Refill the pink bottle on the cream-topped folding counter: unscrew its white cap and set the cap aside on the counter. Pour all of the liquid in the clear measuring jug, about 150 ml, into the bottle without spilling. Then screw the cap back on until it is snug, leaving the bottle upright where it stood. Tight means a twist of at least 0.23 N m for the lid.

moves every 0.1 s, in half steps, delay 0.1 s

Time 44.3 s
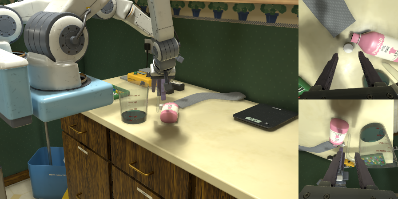C519 R509585540494573568400500491034e495470477 L512606581500600500526500403052e458509544

hold
R517496503499508501500 L491498505
R538492508498518504500 L483494514
R570484516497536506500 L465490527
R597478521498550507500 L452484537
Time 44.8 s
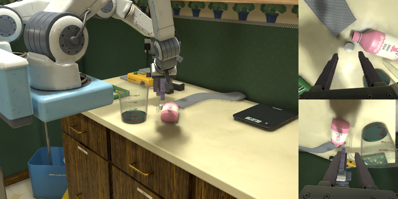C519 R511584541497573568400499496034e495470476 L510606582500600500526500403052e457508544

R618470526498564510500 L439482546
R629466524500574514540 L433480552
R631464522502582520540 L429480556
R628464519506588524534 L429478556
R618466518510594529500 L432480553
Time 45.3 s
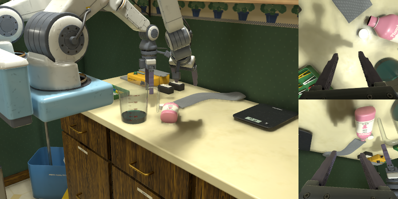C519 R537578545522575562410490543073e495470476 L498602592500600500526500403052e451500550

R606468516513596532500 L441482548
R586474512516596534500 L455486537
R569480512517596536500 L468490525
R551486513520596539500 L481496512
R532494514521594540500
